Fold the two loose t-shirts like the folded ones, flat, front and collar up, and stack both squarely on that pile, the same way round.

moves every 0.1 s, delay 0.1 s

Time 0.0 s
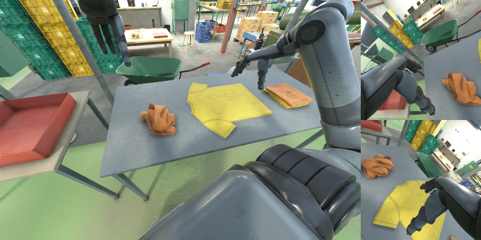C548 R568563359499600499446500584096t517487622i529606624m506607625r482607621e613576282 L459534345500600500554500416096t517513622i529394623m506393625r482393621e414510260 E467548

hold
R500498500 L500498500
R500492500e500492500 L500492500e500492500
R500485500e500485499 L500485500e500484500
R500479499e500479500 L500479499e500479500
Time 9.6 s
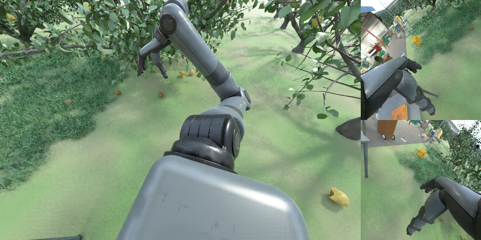C548 R472563372500600499405501531096t517487622i529606623m506607625r482607621e556575340 L397534292500600501595500468096t517513622i529394623m506393625r482393621e415510197 E428548

B531500500
B522500500
B511500500
B503500502
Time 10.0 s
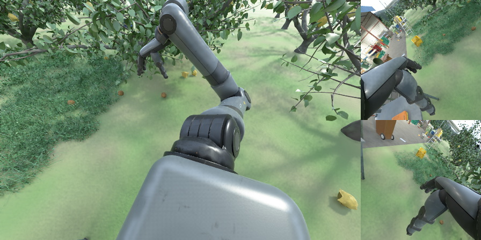C548 R473563372500600499405501531096t517487622i529606623m506607625r482607621e556575340 L397534292500600500595500468096t517513622i529394623m506393625r482393621e415510197 E428548

B501500506
B502500514
B504500522
B506500530
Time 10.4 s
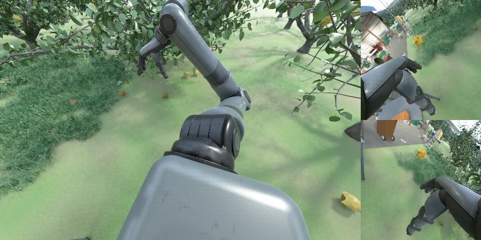C548 R472563372500600499405500531096t517487622i529606623m506607625r482607621e554576341 L397533292500600501595500468096t517513622i529394623m506393625r482393621e414510198 E428548

R496500499 B508500537
L498500498 B509500543
B510501548
R500499499 B511501553
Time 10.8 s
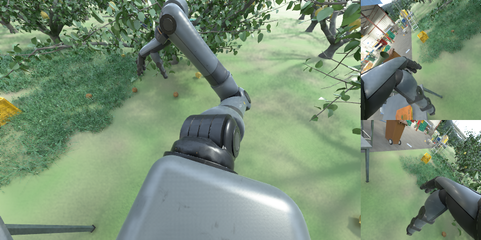C548 R472563372500600499405500531096t517487622i529606623m506607625r482607621e556575340 L397534292500600500595500468096t517513622i529394623m506393625r482393621e415510197 E428548

B512501558
R498500500 B513501563
B514501568
R499500499 B515501572
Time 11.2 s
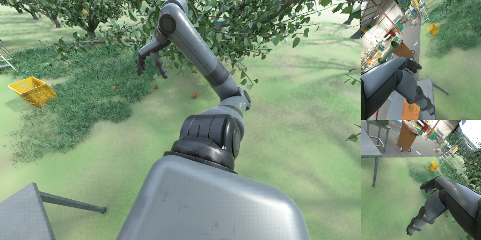C548 R472563372500600499405500531096t517487622i529606623m506607625r482607621e555575340 L397533292500600501595500468096t517513622i529394623m506393625r482393621e414510197 E428548

B516501576
L500500498 B517501579
B517501581
R499500499 L499500499 B517502583
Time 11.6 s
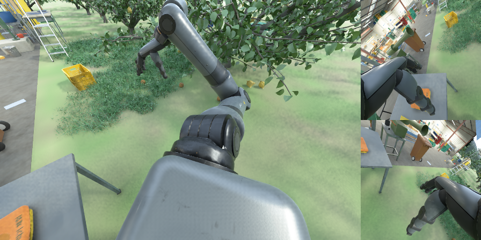C548 R472563372500600499405500531096t517487622i529606623m506607625r482607621e555575340 L397533292500600501595500468096t517513622i529394623m506393625r482393621e414510197 E428548

B517502584
R500499498 B517502583
B517502582
B517502582
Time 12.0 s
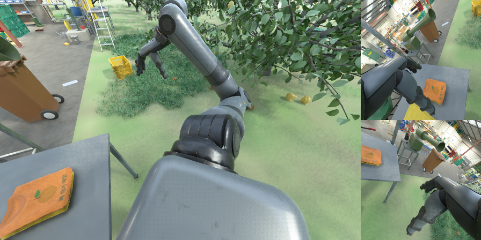C548 R472563372500600499405500531096t517487622i529606623m506607625r482607621e555575340 L396534292500600501595500468096t517513622i529394623m506393625r482393621e415510197 E428548

B517502580
B517502577
B516501574
B515501571
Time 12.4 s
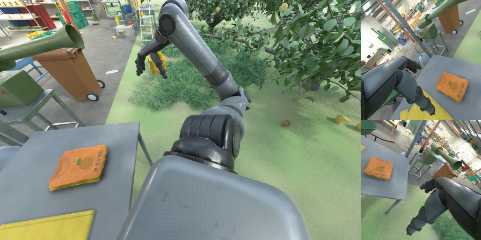C548 R472563372500600499405500531096t517487622i529606623m506607625r482607621e555575340 L396533292500600501595500468096t517513622i529394623m506393625r482393621e415510197 E428548

B514501568
B513501564
B512501559
R501500500 B511501553
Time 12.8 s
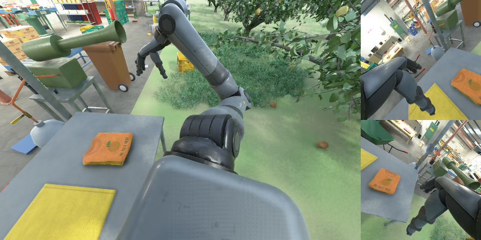C548 R472563372500600499405500531096t517487622i529606623m506607625r482607621e552575342 L396533292500600501595500468096t517513622i529394623m506393625r482393621e415510195 E428548

B510501548
R502500500 B508501542
L502499501 B507501535
B506501528
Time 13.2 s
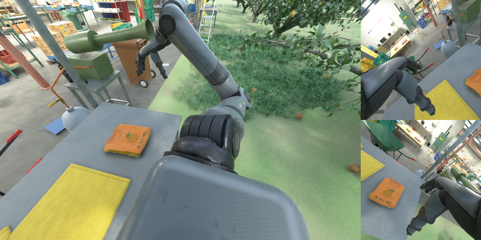C548 R472563372500600499405500531096t517487622i529606623m506607625r482607621e556575340 L396534292500600501595500468096t517513622i529394623m506393625r482393621e415510197 E428548

B505501521
B503501515
R502499501 L501500501 B501501508
hold
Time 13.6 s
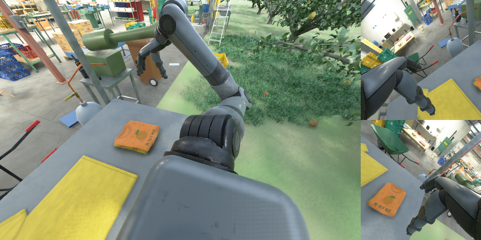C548 R472563372500600499405500531096t517487622i529606623m506607625r482607621e556575340 L397533292500600501595500468096t517513622i529394623m506393625r482393621e415510198 E428548

hold
hold
hold
R499500499
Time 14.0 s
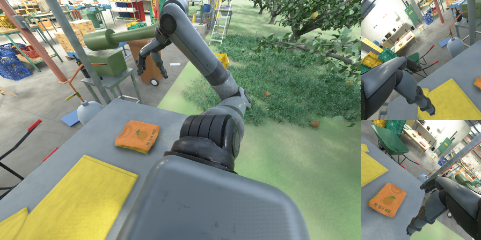C548 R472563372500600499405500531096t517487622i529606623m506607625r482607621e555575340 L397533293500600501595500468096t517513622i529394623m506393625r482393621e414510198 E428548

hold
hold
B500500500
E508501
